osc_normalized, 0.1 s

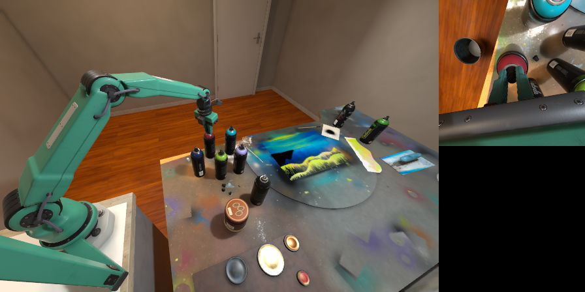R 590 -171 996, 12 -3 -99, -20 -98 1, 15. Camera 54 -485 1499, 64 30 -71, 43 -91 0

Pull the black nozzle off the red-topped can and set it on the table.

[0.000, -0.002, 0.020, 0.013, 0.054, 0.000, 1.00]
